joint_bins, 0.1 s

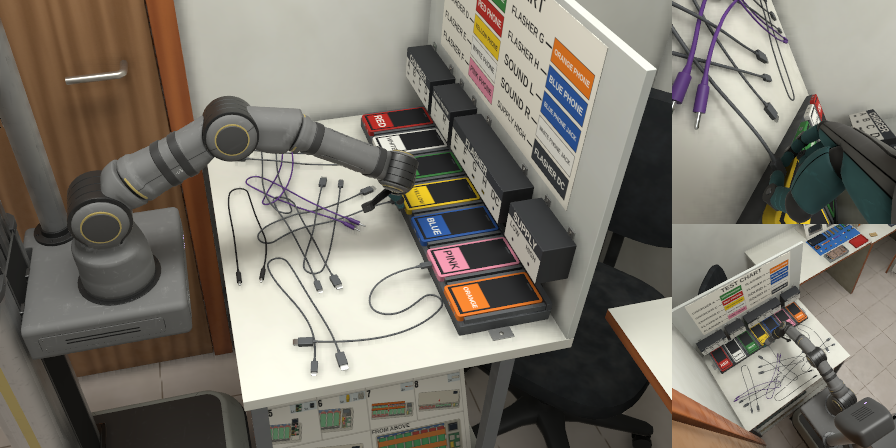R joints -3 56 -8 64 60 60 -130, 627 109 828, 33 8 -94, -3 100 7, 3, tips 17 28 90, 16 50 92, 6 38 53. Torso joints 485. Base. Camera 253 -997 1760, 16 74 -65, 97 -22 -1

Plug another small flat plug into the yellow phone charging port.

128 125 129 135 129 126 125 21 128 127 128 128 129 128 128 128 128 128 128 128 128
